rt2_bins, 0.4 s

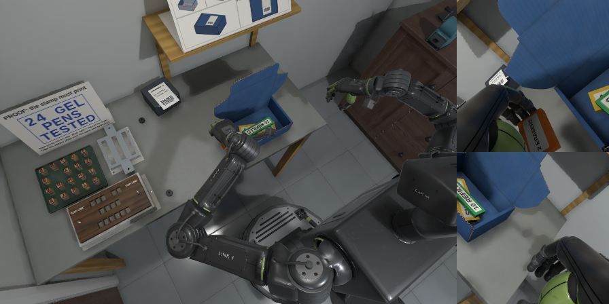R 410 -291 898, 0 -1 -100, 97 25 0, 40, tips 15 19 125, 21 74 126, 4 74 126, -12 75 122, -28 77 110. L 500 140 872, 10 -1 -99, -99 9 -10, 55, tips 15 -12 124, 21 -82 126, 4 -82 125, -12 -82 121, -28 -78 109. Base. Camera 179 386 1668, 31 -26 -91, -53 -85 6

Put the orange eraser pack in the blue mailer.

0 128 127 128 128 128 128 149 128 128 128 128 128 128 128 128 128 128 128 128 128 128 128 135 48 130 127 116 138 148 128 128 128 128 128 128 128 128 128 128 128 128 128 128 128 128 128 128
